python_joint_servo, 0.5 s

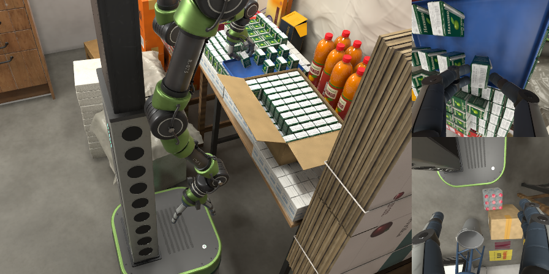R joints 1 -24 59 -1 -75 -1, 56 -221 700, 0 0 -100, 100 0 0, 126, tips 0 -75 146, 12 74 147, -12 74 147. L joints 16 -2 97 -5 -112 -15, 453 326 964, 38 2 -93, -92 -3 -38, 32, tips 0 24 145, 12 -24 147, -12 -25 147. Torso joints 842. Base. Camera -231 -987 1976, 26 64 -72, 94 -33 5
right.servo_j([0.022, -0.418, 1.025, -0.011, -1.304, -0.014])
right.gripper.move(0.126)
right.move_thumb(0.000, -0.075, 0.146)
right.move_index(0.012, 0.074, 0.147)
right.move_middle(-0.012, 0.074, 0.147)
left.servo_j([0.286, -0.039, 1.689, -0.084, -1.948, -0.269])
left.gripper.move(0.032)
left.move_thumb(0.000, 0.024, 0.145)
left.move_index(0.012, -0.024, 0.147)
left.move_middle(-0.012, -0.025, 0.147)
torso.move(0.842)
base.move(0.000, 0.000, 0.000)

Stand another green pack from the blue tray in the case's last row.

right.servo_j([0.024, -0.418, 1.025, -0.012, -1.303, -0.015])
left.servo_j([0.281, -0.109, 1.870, -0.062, -1.952, -0.235])
left.gripper.move(0.015)
left.move_thumb(0.000, 0.017, 0.143)
left.move_index(0.012, -0.017, 0.145)
left.move_middle(-0.012, -0.017, 0.144)
